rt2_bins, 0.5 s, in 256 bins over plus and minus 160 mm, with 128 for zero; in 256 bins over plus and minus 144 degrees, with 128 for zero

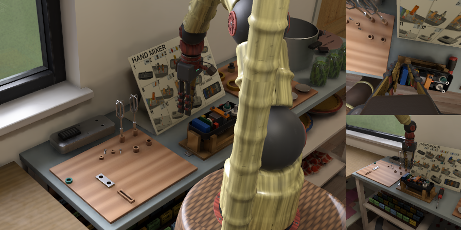R 560 -418 156, 0 -1 -100, 18 -98 1, 27. Base. Camera -300 695 1038, 53 -64 -55, -75 -66 5

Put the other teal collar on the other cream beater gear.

0 153 220 121 128 128 128 203 128 128 128
